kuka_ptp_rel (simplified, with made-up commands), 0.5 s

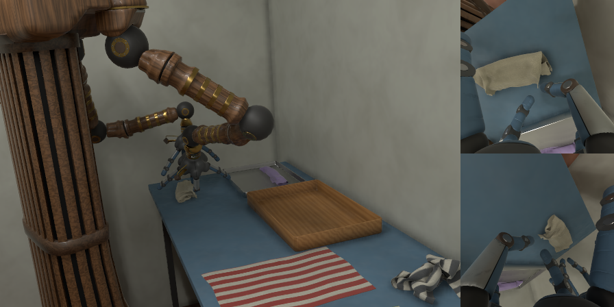R joints 46 58 -127 121 26 -54 34, 456 46 89, 24 45 -86, 39 77 51, 25, tips 0 -22 179, 146 0 158, 0 22 178, -146 0 157. L joints 66 34 -91 105 35 -101 -61, 579 245 87, 0 0 -100, 9 100 0, 24, tips 0 22 179, 146 0 157, 0 -22 179, -146 0 157. Torso joints 513. Base. Camera -580 -1548 725, 59 76 -26, 77 -63 -8

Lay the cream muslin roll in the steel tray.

R: PTP_REL {A1 4.57, A2 2.31, A3 -3.95, A4 2.34, A5 -1.35, A6 4.47, A7 -2.05}
R: GRIP(24.4)
L: PTP_REL {A1 2.57, A2 -5.60, A3 1.12, A4 2.03, A5 -4.98, A6 -2.94, A7 13.65}
L: GRIP(24.0)
